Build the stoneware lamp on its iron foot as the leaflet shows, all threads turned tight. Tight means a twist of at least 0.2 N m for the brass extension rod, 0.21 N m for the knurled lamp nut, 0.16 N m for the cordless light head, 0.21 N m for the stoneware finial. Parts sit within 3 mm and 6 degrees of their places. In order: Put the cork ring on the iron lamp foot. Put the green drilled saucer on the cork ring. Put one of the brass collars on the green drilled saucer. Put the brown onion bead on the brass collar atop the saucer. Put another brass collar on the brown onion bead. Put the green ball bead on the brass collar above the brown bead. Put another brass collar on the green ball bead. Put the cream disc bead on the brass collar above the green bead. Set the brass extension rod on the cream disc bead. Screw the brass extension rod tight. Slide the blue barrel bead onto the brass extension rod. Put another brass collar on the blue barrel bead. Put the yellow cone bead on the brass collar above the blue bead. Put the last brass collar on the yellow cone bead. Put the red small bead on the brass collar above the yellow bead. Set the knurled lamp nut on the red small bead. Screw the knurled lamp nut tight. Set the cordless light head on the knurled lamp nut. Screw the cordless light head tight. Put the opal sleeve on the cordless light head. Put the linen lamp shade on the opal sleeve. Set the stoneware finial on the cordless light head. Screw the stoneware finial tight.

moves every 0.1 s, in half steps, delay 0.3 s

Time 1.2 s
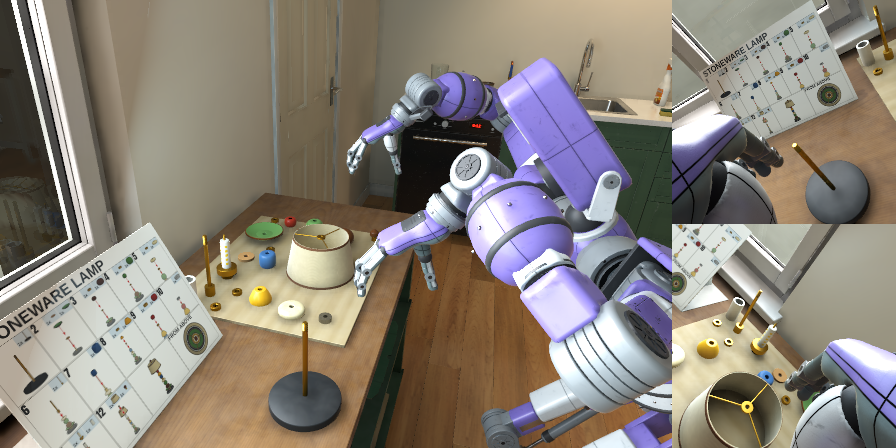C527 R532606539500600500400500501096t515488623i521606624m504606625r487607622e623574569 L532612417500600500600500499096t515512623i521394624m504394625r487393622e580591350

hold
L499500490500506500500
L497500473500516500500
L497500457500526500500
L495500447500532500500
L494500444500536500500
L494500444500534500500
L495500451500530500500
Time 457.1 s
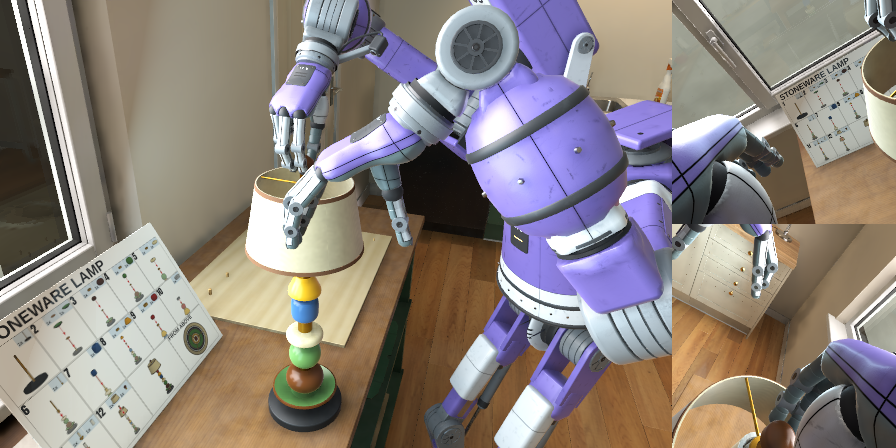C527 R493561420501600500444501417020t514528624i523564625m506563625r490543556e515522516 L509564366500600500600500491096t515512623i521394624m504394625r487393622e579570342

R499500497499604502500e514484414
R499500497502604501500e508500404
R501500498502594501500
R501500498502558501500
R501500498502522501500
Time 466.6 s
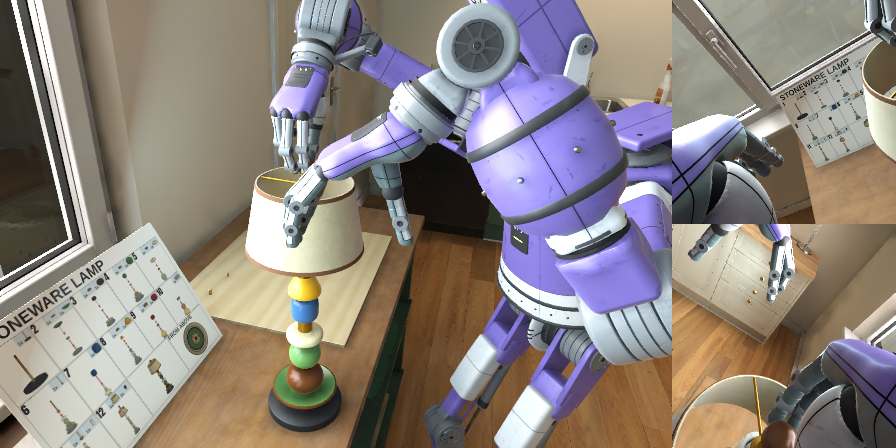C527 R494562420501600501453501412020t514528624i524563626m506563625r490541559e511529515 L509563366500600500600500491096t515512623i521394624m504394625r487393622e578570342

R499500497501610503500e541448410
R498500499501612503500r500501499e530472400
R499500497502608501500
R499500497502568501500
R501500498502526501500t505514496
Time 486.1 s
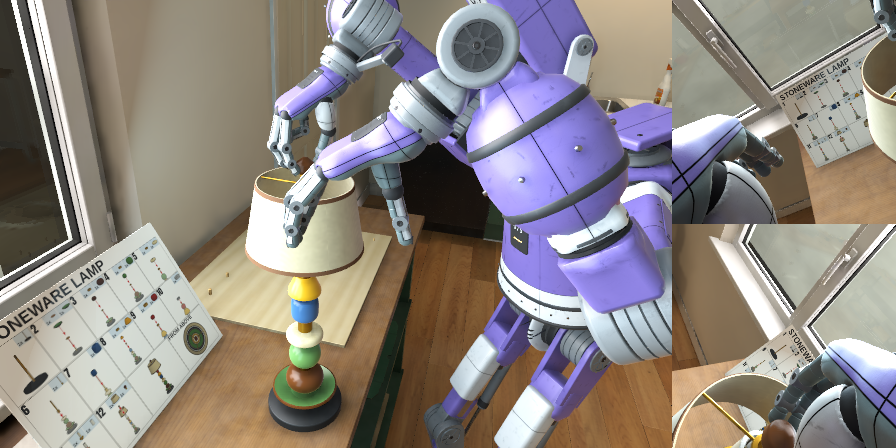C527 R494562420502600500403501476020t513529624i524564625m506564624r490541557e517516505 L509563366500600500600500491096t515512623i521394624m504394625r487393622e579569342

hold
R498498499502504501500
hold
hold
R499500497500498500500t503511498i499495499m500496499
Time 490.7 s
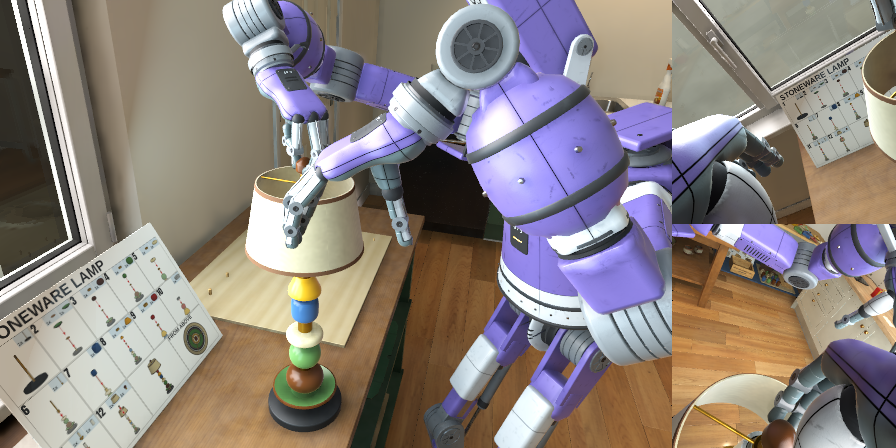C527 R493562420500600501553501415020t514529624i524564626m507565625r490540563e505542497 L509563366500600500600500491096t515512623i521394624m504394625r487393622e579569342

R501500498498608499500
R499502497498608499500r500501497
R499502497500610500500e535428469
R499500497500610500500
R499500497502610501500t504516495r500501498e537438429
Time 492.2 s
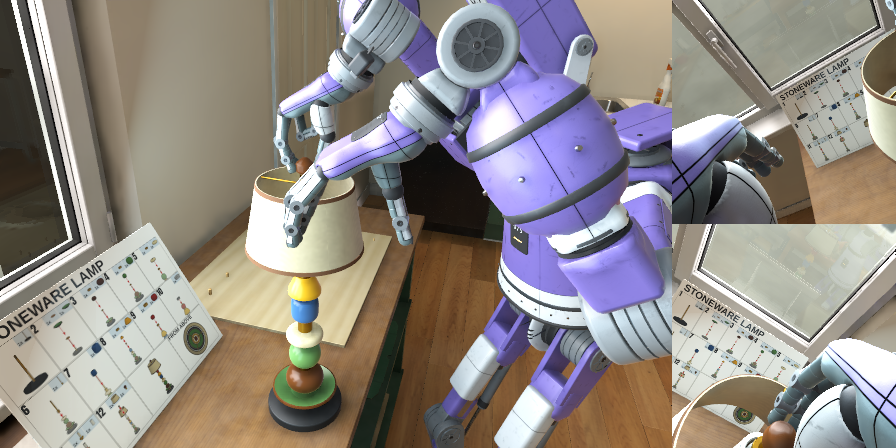C527 R494562420500600499407500536020t513529624i524563626m506564625r490542556e525510486 L509563366500600500600500491096t515512623i521394624m504394625r487393622e579569342

R500500500500480500500t500499500i500501500m500501500r500499500
R501500498501444498500t500499500i500502500m500502500e487502552
R500502500501408498500t500498500i500503500m500503500
R502500501500390500500t500496500i500504500m500504500
R501500503498390499500e464546590
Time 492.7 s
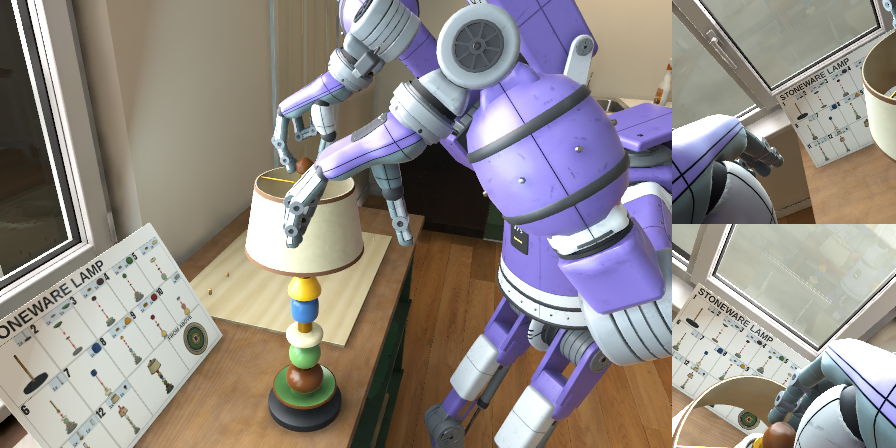C527 R493562420500600500403500523024t513526625i524565626m505565625r490542556e524510488 L509563366500600500600500491096t515512623i521394624m504394625r487393622e579569342

R502500501498388499500t501499500i500503500m500501500r500499503
R502500501498386499500r500499505
R499500502498388499500t501501500i500501500m501500500r500498506e467568539
R497500501498394499500t501501500r500499506
R498500499500390500500i500499500r500500505
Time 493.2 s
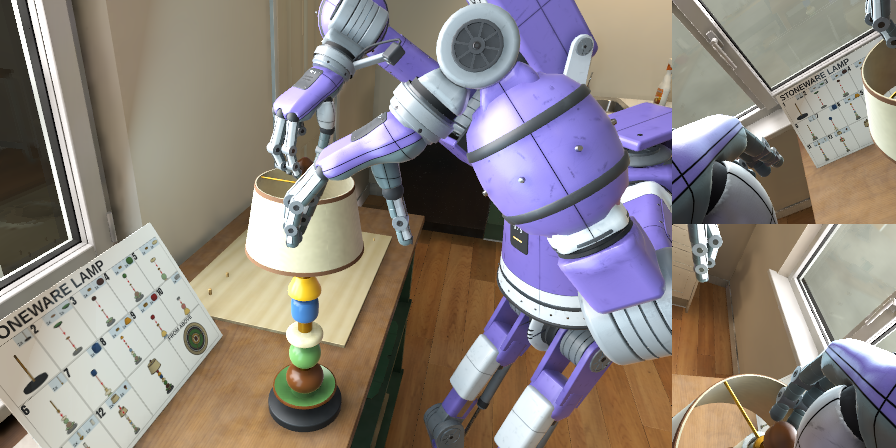C527 R494563420500600501430501429031t514523625i524569626m505569625r490541557e515520511 L509563366500600500600500491096t515512623i521394624m504394625r487393622e579569342

R497500501501388498500
R500500500499388497500
R500500500499386497500r500500501e490528407
R500502500501386498500
R503500499500392500500
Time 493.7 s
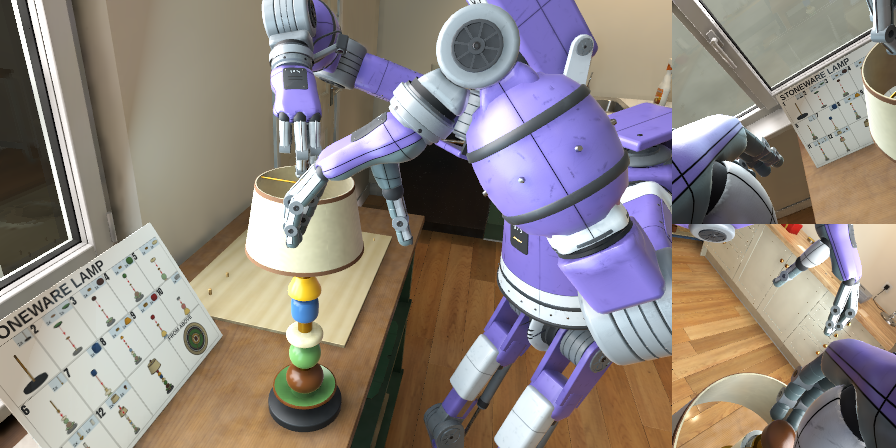C527 R493562420499600501524501403030t515524625i524569626m506569625r490540565e507537510 L509563366500600500600500491096t515512623i521394624m504394625r487393622e579569342

R504502497501430498500
R503498499503472499500
hold
R501500503
Rt500503500i500497500m500498500
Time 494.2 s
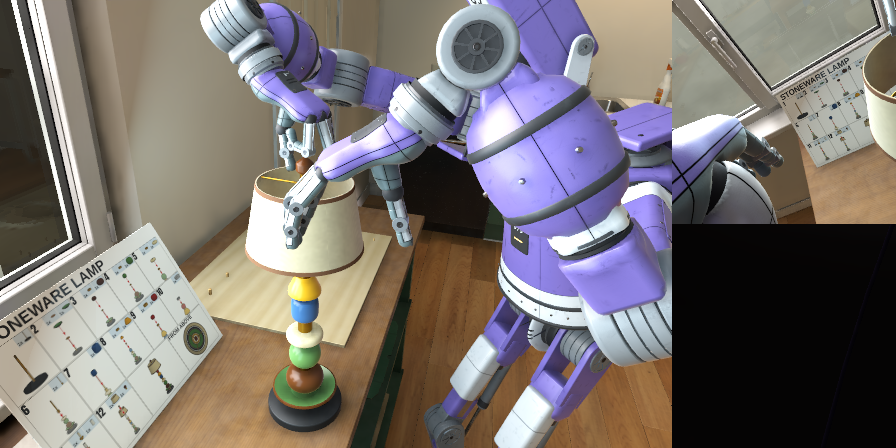C527 R494563420501600499589499454030t515524625i524569626m506569625r490540566e508542484 L509563366500600500600500491096t515512623i521394624m504394625r487393622e579569342

Rt500506500i500494500m500495500
R500500500500502500500i500494500m500495500
R500498500500504500500t500501500i500494500m500495500
R500500500500504500500t500503499i500497499m500499499
R500500500500508500500t501509497i499495498m500497498r500500499
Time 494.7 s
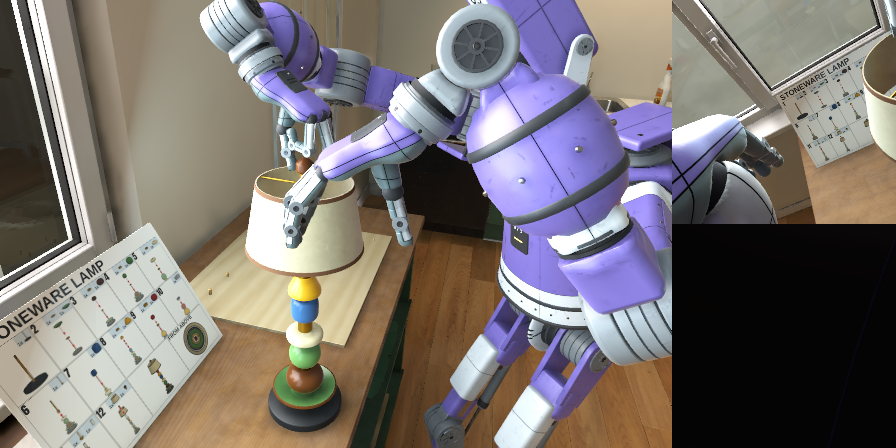C527 R494563420500600500589500454024t515527625i524565626m506566625r490540566e508541483 L509563366500600500600500491096t515512623i521394624m504394625r487393622e579569342

R499500502500518500500t502515496i499494498m500495498r500500497
R499500502500552500500t502517496i498492498m499494498e489498569
R500500500500590500500t502515496r500500497
R502500501500608500500r500500497
R500500500497612501500e508472601
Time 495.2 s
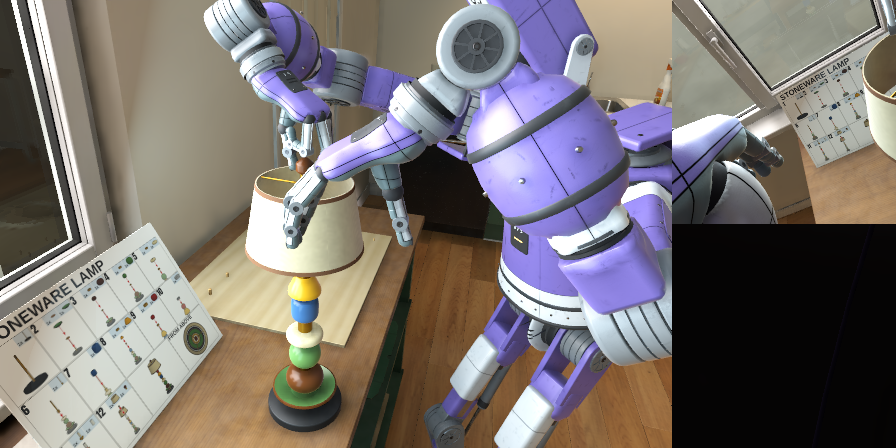C527 R494563420500600500582500443021t514528624i524564626m507565625r490540564e507542486 L509563366500600500600500491096t515512623i521394624m504394625r487393622e579569342

R499500497497612501500t503514496r500500497
R501500498498612499500
R501500498498610499500r500501497
R499500497500608500500e535430503
R499500497499608502500
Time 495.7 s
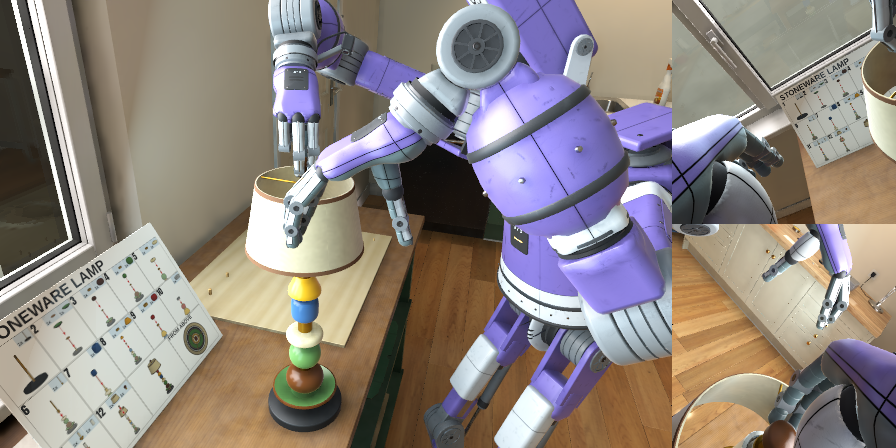C527 R494563420500600501495501400020t514529624i524564626m506564625r490540560e507536512 L509563366500600500600500491096t515512623i521394624m504394625r487393622e579569342

R499500497499610502500i499492497r500501498e539428451
R498500499500610500500
R498500499502612501500e541444410
R498500499502614501500e532468397
R498500499502610501500
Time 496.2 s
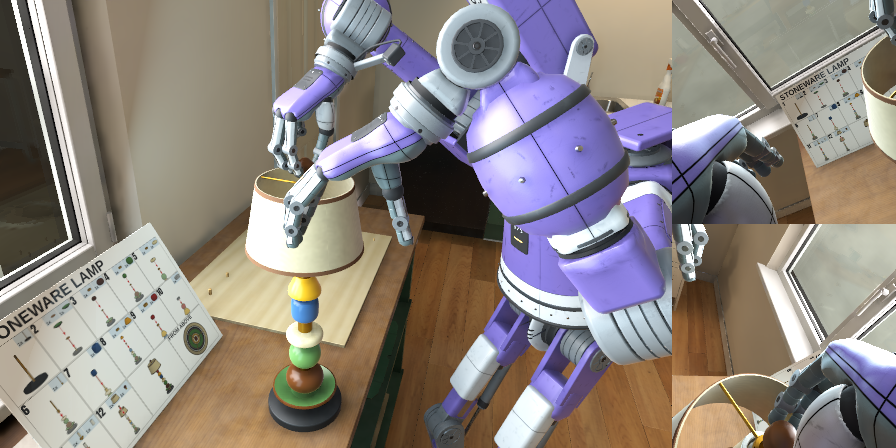C527 R494563420501600500412500452020t514529624i524563626m506564625r490542556e517518510 L509563366500600500600500491096t515512623i521394624m504394625r487393622e579569342

R498500499502576501500
R500498500502532501500
hold
hold
R500500500500498500500t503513496i499494498r500501500
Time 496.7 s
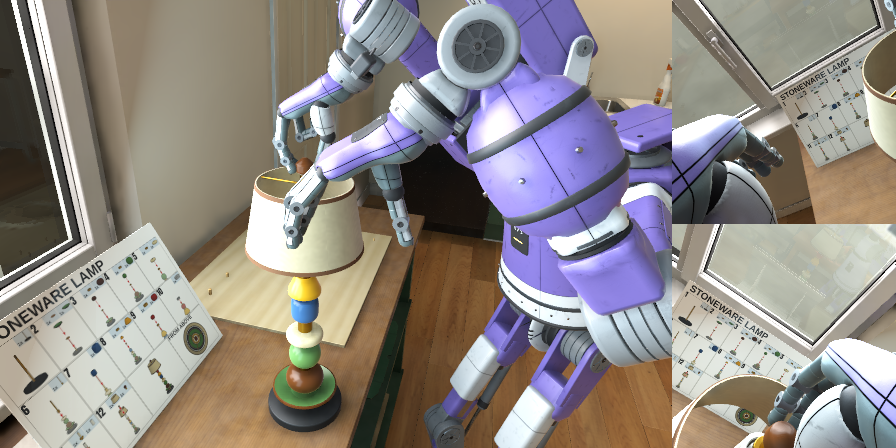C527 R493563420500600500406500535020t513528624i524563625m506564625r490542556e524511487 L509563366500600500600500491096t515512623i521394624m504394625r487393622e578569342

R500500500500496500500t501505499i500498499m500498499
R500500500501492498500t500499500i500501500m500501500r500499500
R500500500501482498500t500499500i500501500r500499500
R500500500500448500500t500499500i500502500m500502500
R500500500500414500500t500498500i500502500m500503500
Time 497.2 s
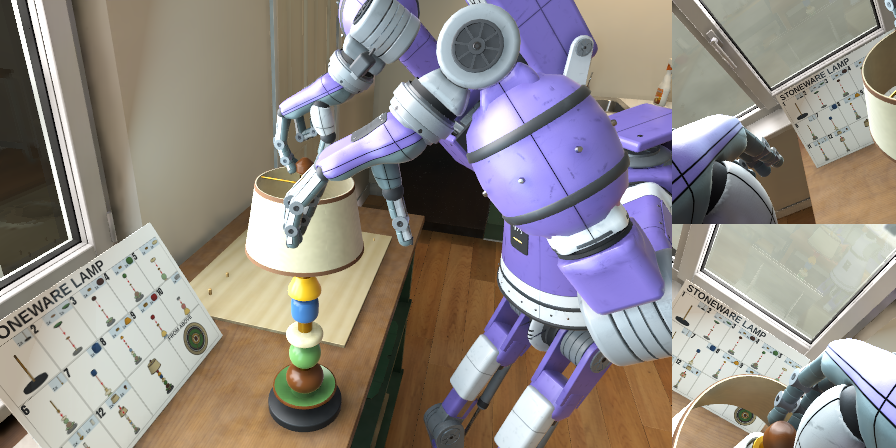C527 R493563420500600500406500534021t513528624i524563625m506565625r490543556e524511487 L509563366500600500600500491096t515512623i521394624m504394625r487393622e578569342

R501500503500400500500t500496500i500505500m500505500r500500501
R501500503498398499500t501496500i500505500r500499505
R500500500498398499500i500504500r500499506e469550577
R501500498500396500500t501499500r500499506
R502500501498396499500m501500500r500499505
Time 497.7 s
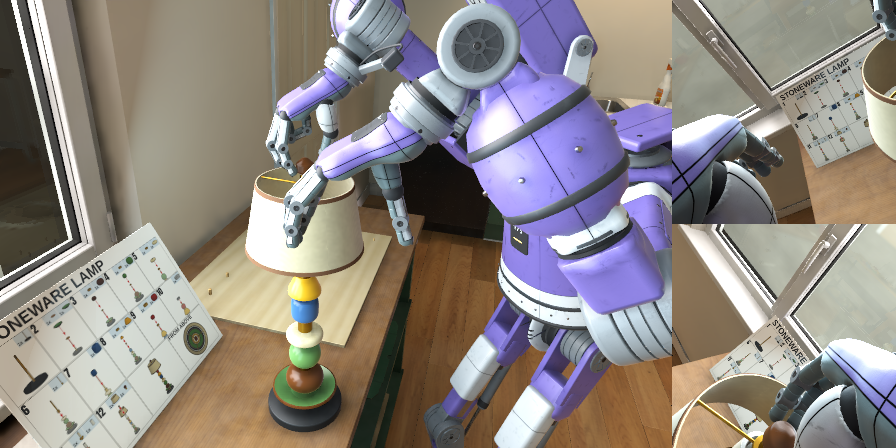C527 R494563420500600501405500469030t513524624i524568625m506570625r490542556e518515501 L509563366500600500600500491096t515512623i521394624m504394625r487393622e578569342

R499502502499398497500
R497500501498396499500r500500502e472560496
R498500499498396499500r500500501
R500500500501398498500r500500501
R500500500501398498500
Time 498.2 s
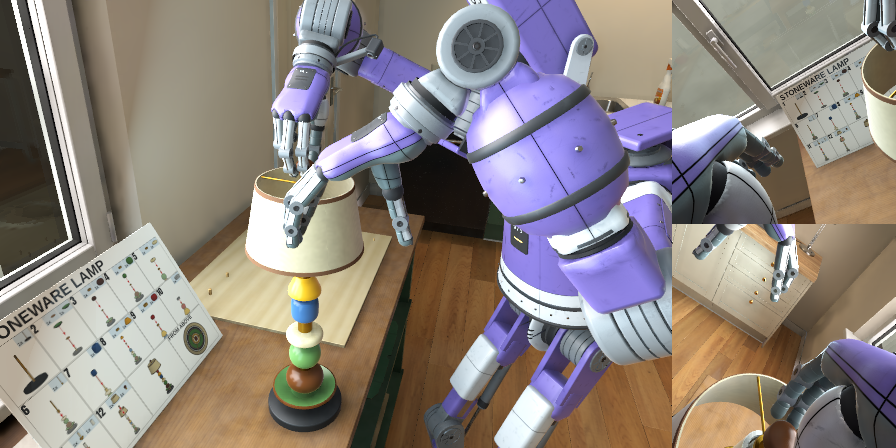C527 R494562420500600501473501404034t514522624i524571625m507571625r490540565e510531515 L509563366500600500600500491096t515512623i521394624m504394625r487393622e579569342

R500502500501396498500e495518410
R501502498500402500500
R503500499500440500500
R503502499501480498500
hold
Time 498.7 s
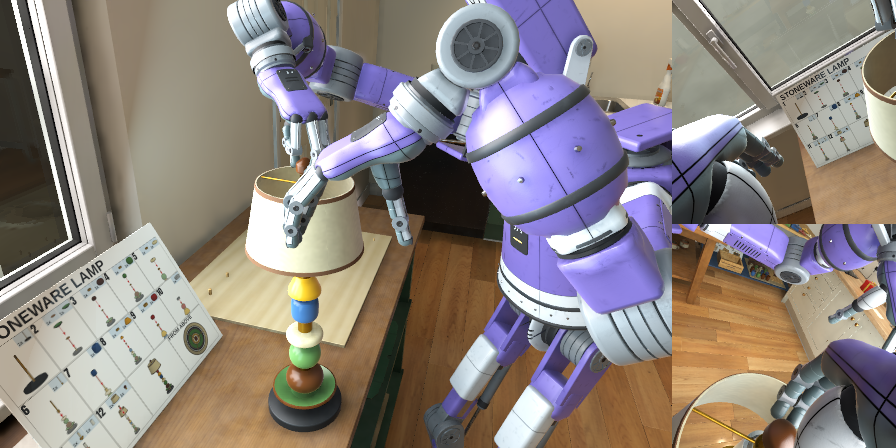C527 R493562421500600500565500424034t514522624i524571625m507571625r490540566e505542500 L509563366500600500600500491096t515512623i521394624m504394625r487393622e578569342

hold
hold
hold
Rt501505500i500496500m500495500
hold
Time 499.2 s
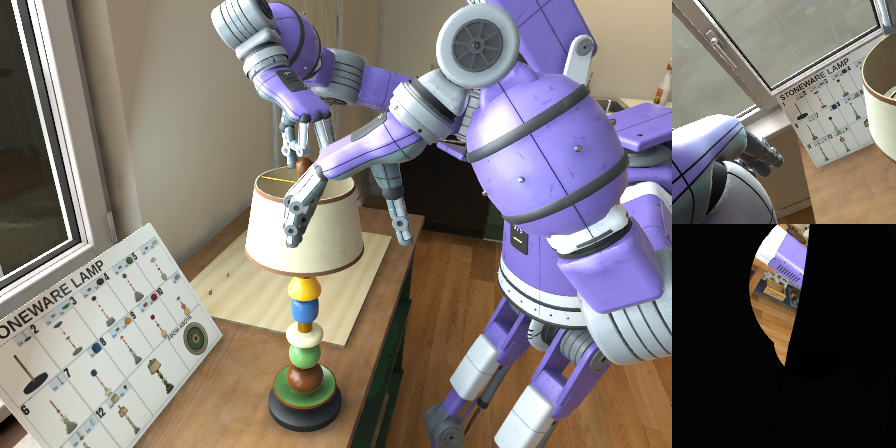C527 R494563420500600499577499436034t514522624i524571625m507571625r490540566e506542491 L509563366500600500600500491096t515512623i521394624m504394625r487393622e578569342

Rt500505500i500496500m500495500
Rt500504500i500495500m500495500
Rt500499500m500495500
Rt500499500i499495500m499500500
Rt500503499i499500500m500499499
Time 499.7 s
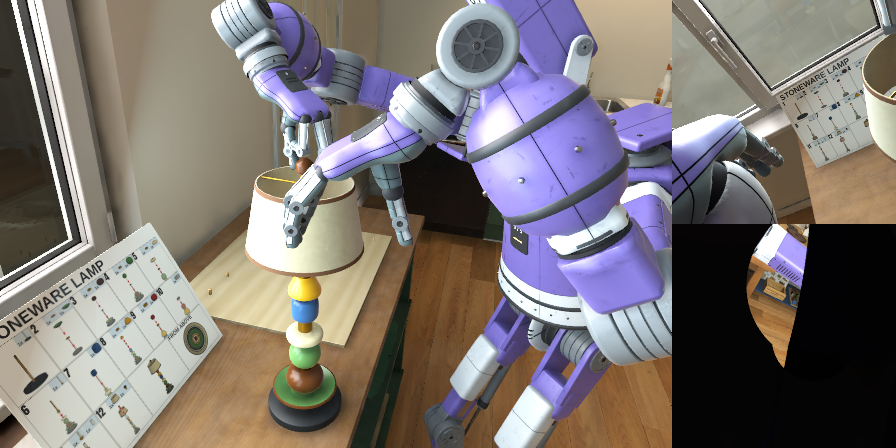C527 R494563420500600500577500436025t515527624i524566625m507566625r490540566e506542491 L509563366500600500600500491096t515512623i521394624m504394625r487393622e578569342

Rt501516496i499495498m500494497r500500499
Rt502525493i499491497m500489496r500500497
Rt502524493i499489497m499488496
Rt502522493r500500497
Rm499488495r500500497
hold
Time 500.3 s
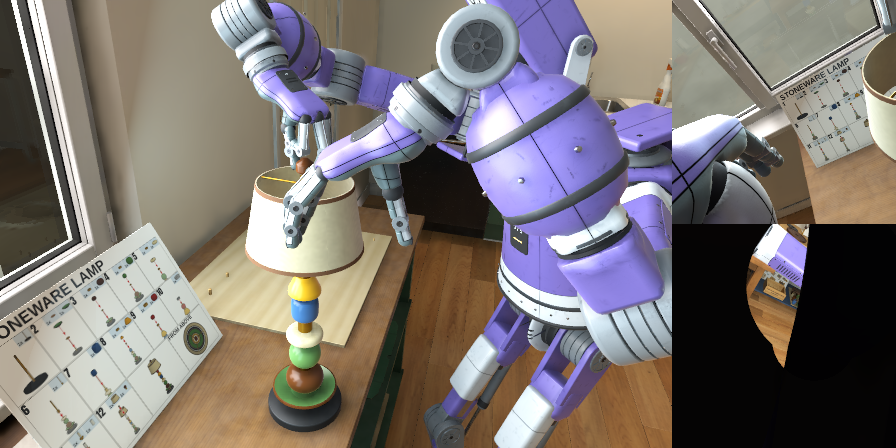C527 R494563420500600500577500436020t515529624i524563625m507565625r490540564e506542491 L509563366500600500600500491096t515512623i521394624m504394625r487393622e578569342

Rr500500497
R500500500500518500500
R500500500500550500500r500501497
R500500500500570500500e498490574
R500500500500578500500
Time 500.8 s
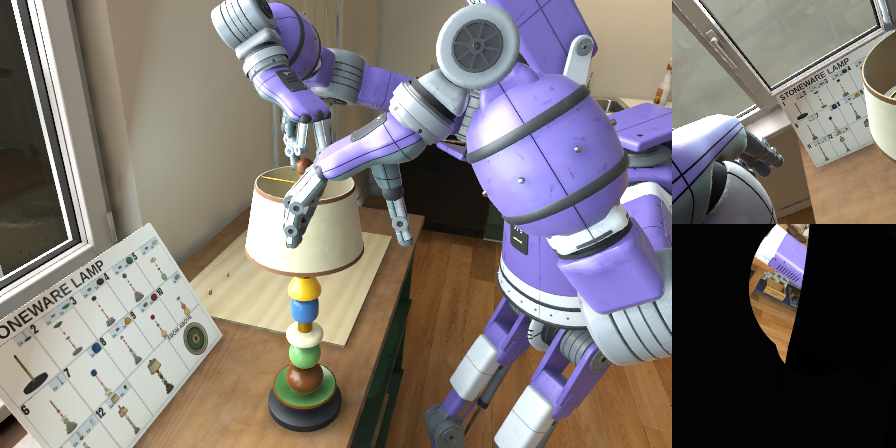C527 R494562420500600500576500435019t515529624i524563625m506564625r490540560e506542491 L509563366500600500600500491096t515512623i521394624m504394625r487393622e578569342

R501500498500580500500t504525491i497488496m500487495r500501499
R499500497500580500500t506528489i497487495m500485494
R498500499498560499500t507530488i497487495m499484493r500501499
R498500499498530499500t508531487i497487495r500501499
Rt510531487
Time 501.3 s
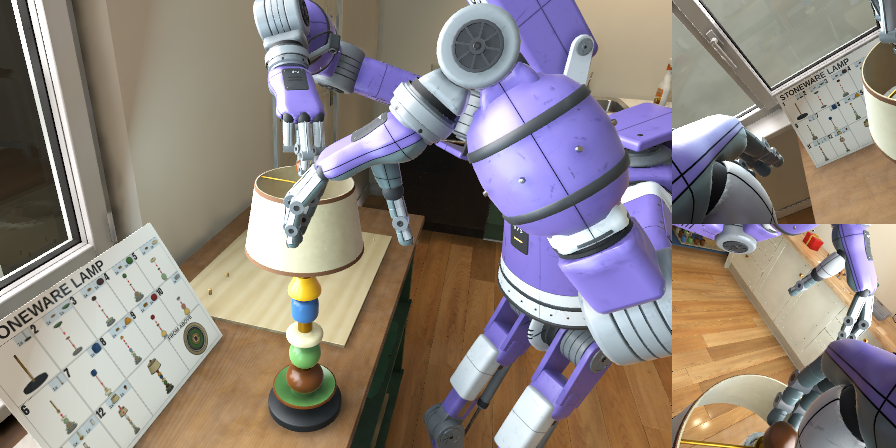C527 R494562420500600501519501402019t512529624i524562625m507564625r490542557e506540508 L509563366500600500600500491096t515512623i521394624m504394625r487393622e579569342

Rm499483492e503492502
hold
hold
Rt511531488
R497500498500512500500
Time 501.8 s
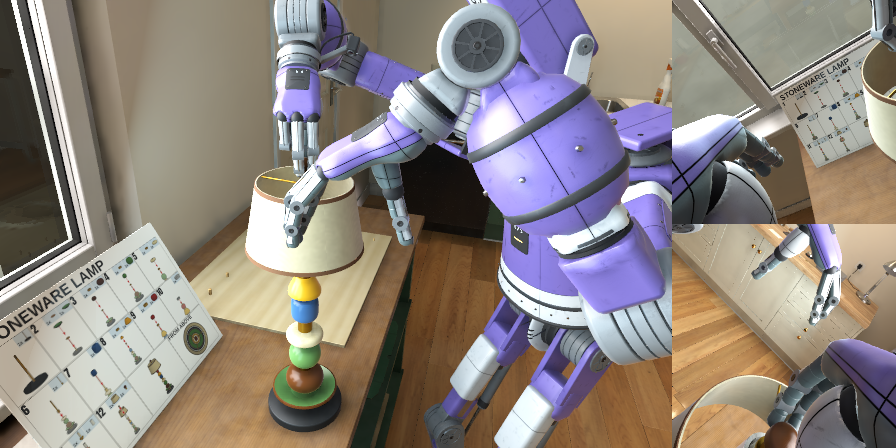C527 R494562420500600500498500400018t511529624i524561625m506564625r490543556e507537513 L509563366500600500600500491096t515512623i521394624m504394625r487393622e579569342

R497500498500532500500
R498500499500536500500t512532487i497487495
hold
hold
hold
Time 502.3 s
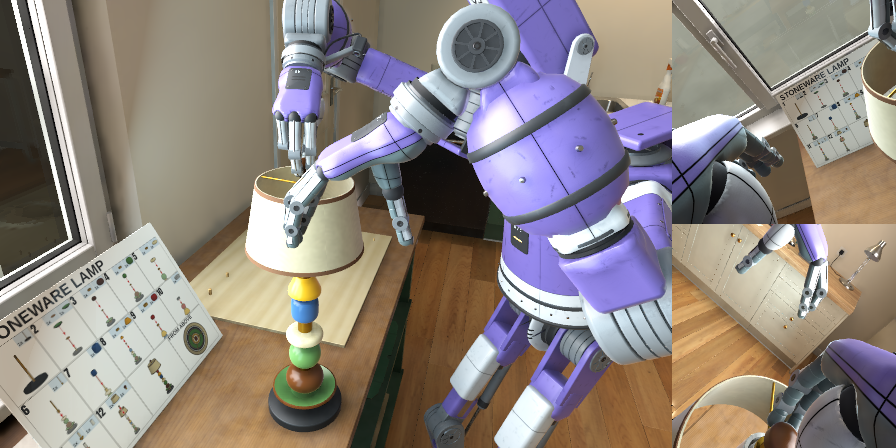C527 R494563420500600500484500401019t511529624i524561625m506564625r490543556e508535514 L509563366500600500600500491096t515512623i521394624m504394625r487393622e579569342

R497500501500518500500
R496500500500530500500
R496500500502522501500t514532487
hold
R497500501500504500500
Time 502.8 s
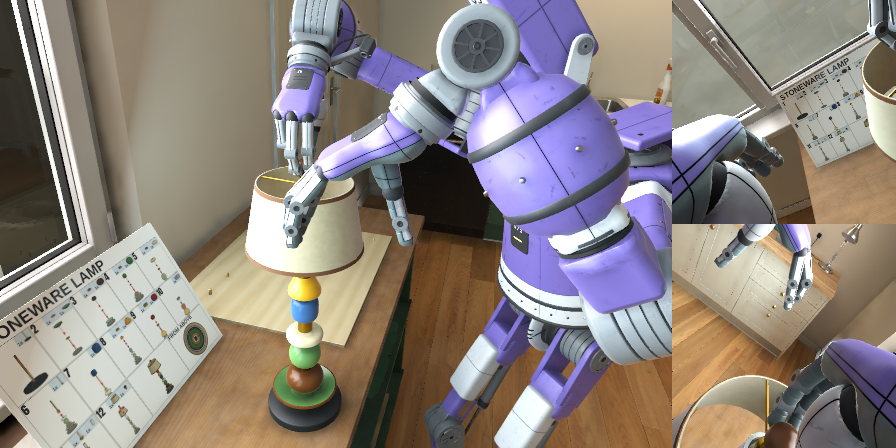C527 R494563420500600499472500404019t511529624i524561625m506564625r490543556e509533515 L509563366500600500600500491096t515512623i521394624m504394625r487393622e579569342

hold
hold
hold
R496500500500516500500t515532486i497486494
R496500500500530500500e511476497
R497500501502522501500
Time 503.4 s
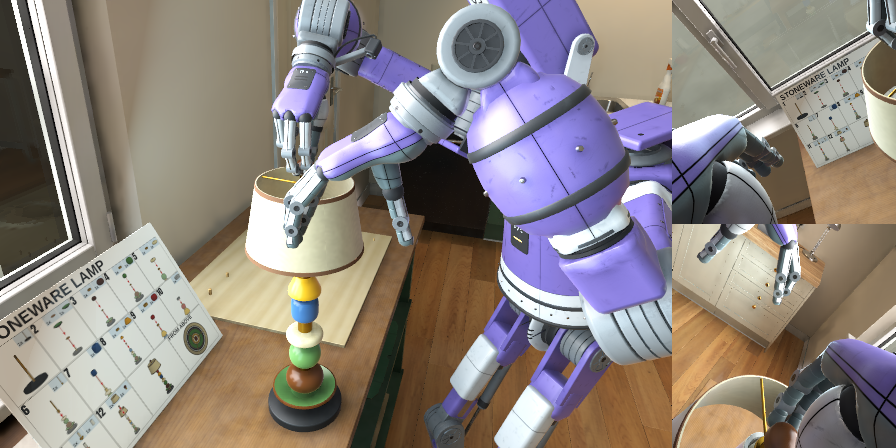C527 R494562420500600499466500406019t511529624i524561625m506564625r490543556e510531516 L509563366500600500600500491096t515512623i521394624m504394625r487393622e579569342

hold
R497498501500504500500
hold
hold
Rt516532486
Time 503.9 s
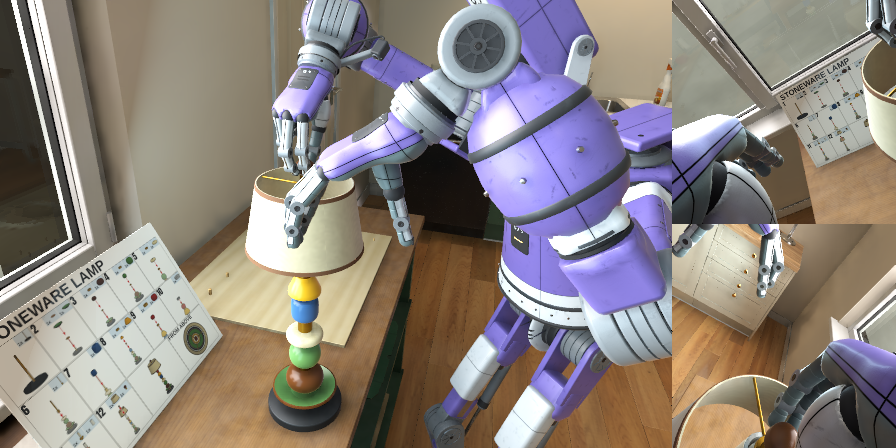C527 R494563420500600500454500411018t512529624i523561625m506564625r490543556e511528516 L509563366500600500600500491096t515512623i521394624m504394625r487393622e578569342

R496500500500504500500
R496500500500518500500
R497498501500530500500
R497500501500522500500
hold
